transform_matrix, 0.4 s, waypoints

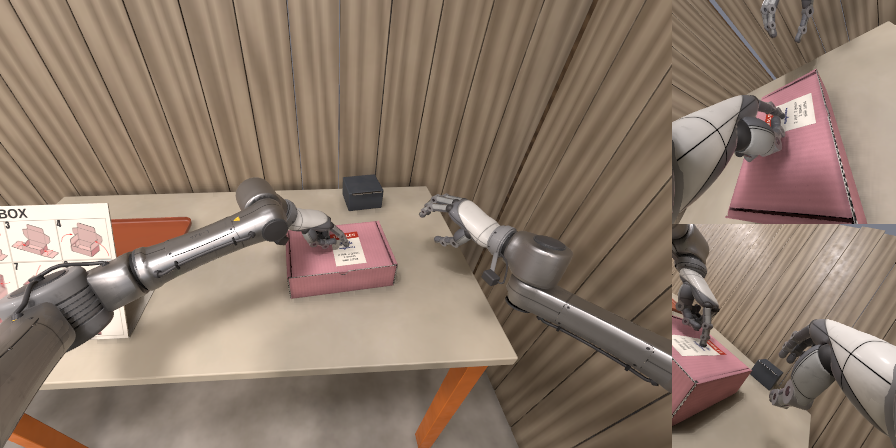R 677 -252 942, 60 38 -70, 59 38 71, 53, tips 13 16 134, 25 85 135, 6 86 135, -12 86 132. L 681 20 861, 4 -8 -100, -47 88 -9, 0, tips 27 -85 102, 30 -119 131, 5 -44 70, -11 -41 63. Base. Head -2 39. Camera 140 -3 1400, 77 -2 -64, -3 -100 0
right matrix: -0.537 0.594 0.599 0.677 0.843 0.378 0.382 -0.252 0.001 0.711 -0.704 0.942; gripper: 0.053; thumb: 0.013 0.016 0.134; index: 0.025 0.085 0.135; middle: 0.006 0.086 0.135; ring: -0.012 0.086 0.132
left matrix: -0.882 -0.470 0.043 0.681 -0.472 0.878 -0.081 0.020 0.000 -0.092 -0.996 0.861; gripper: 0.000; thumb: 0.027 -0.085 0.102; index: 0.030 -0.119 0.131; middle: 0.005 -0.044 0.070; ring: -0.011 -0.041 0.063
base: 0.000 0.000 0.000
head: -0.031 0.688

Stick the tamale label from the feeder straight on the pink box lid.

right matrix: -0.536 0.595 0.600 0.677 0.844 0.377 0.381 -0.252 0.001 0.710 -0.704 0.941; gripper: 0.054; index: 0.025 0.086 0.135
left matrix: -0.889 -0.458 0.023 0.650 -0.459 0.887 -0.045 0.016 0.000 -0.051 -0.999 0.853; index: 0.033 -0.106 0.135; middle: 0.006 -0.043 0.069
head: -0.030 0.689
